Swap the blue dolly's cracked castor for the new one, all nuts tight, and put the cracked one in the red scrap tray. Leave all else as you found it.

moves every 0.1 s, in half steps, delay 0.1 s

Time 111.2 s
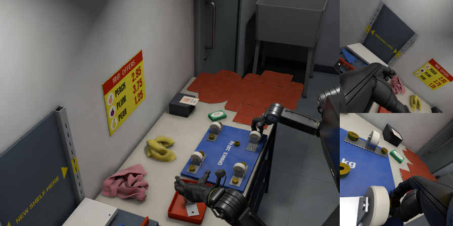C534 R598802644500600500460500592017t508524604i521551605m505557605r491535547l482535543e675764587 L512717481501522597597478504081t513510603i518411604m503411605r489410602l476412586e589751417

hold
R506498501500504500500t512520493i498490496m498487495r500501500
Rt504507499i499496499m499496499r500501500
Rt500499500i500501500m500501500r500499500
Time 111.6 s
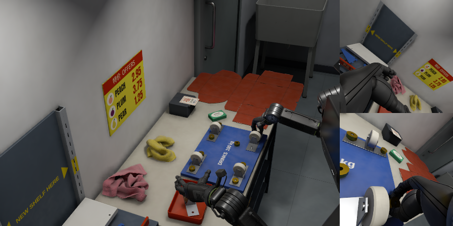C534 R598802644499600500461500592019t507523604i521552605m506557606r492536547l482535543e674764586 L512716481501522597597478504081t513510603i518411604m503411605r489410602l476412586e589751417

R508496501500500498500t500499500i499502500r500499500
R508490501t500498500i499502500m500501500
R506482501t500498500i499502500m500502500
R504462500500496500500t501495500i499506500m500505500r500500501l500499501
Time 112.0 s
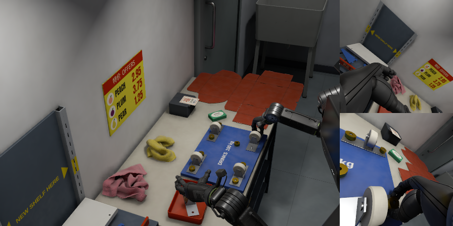C534 R599801645500600500461500592024t507521604i521557606m506559606r492535547l482535543e675764587 L512716481501522597597478504081t513510603i518411604m503411605r489410602l476412586e589751418

R500444498500492500500t503493500i499509499m500507499l500499503
R494432495500484500500t504494500m499504499r500499505l501498504e513478532
R485430490500476500500i500504500m499501500r500499504l500499502e521458552
R474444483500468500500t502499500l501498503e525444565
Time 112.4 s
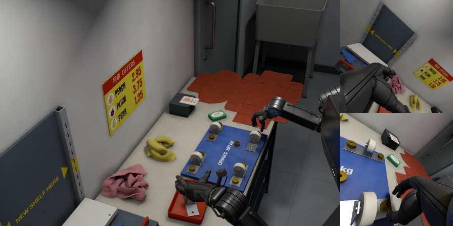C534 R598790644500600500454500589038t511514604i520565605m505565605r492534551l482533546e677760592 L512716481501522597597478504081t513510603i518411604m503411605r489410602l476412586e589751418

R462460476500462500500i500499500m500499500r500500502e519442566
R453478469500458500500l501499502e504456555
R448490464500458500500r500500502e489470543
R444496462500458502500r500500502l500500501
